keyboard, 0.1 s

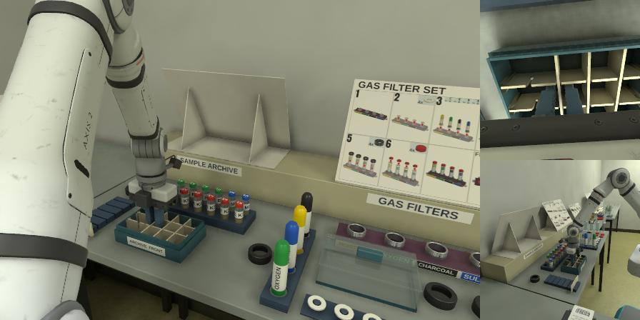R -201 457 675, -1 100 0, 91 1 -40, 13. Camera 486, 1 37 93, 100 -3 0

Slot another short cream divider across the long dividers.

> z7
